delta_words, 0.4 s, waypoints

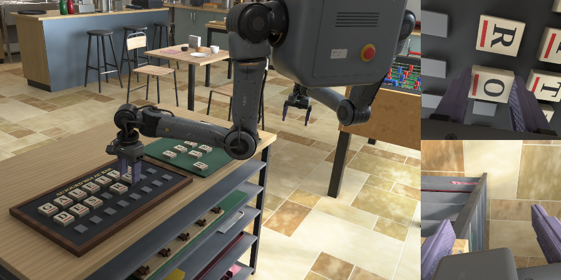R 428 630 1687, -2 100 7, 93 5 -37, 94. L -238 637 1115, 0 100 0, -82 0 57, 45. Base. Camera 688, 2 41 91, 100 -5 0

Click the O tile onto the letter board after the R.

R right 0 L down 2 away 1 tipaway 0 close 10 B500500500
